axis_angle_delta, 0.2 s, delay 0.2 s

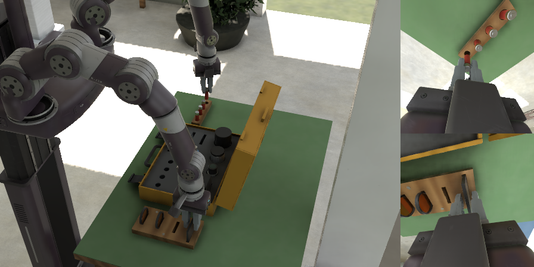R 487 -175 55, 0 -1 -100, 100 -5 0, 20. L 359 443 82, 0 -1 -100, -89 -46 0, 14. Base. Camera 773 -1083 1177, -21 74 -64, 96 28 0

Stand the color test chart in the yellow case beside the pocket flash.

right position: 0.1 0.0 0.0; rotation: 0.16 -0.99 0.01 0.5; gripper: 0.0
left position: 0.0 0.0 0.0; gripper: 0.9
base: 0.0 0.0 0.0
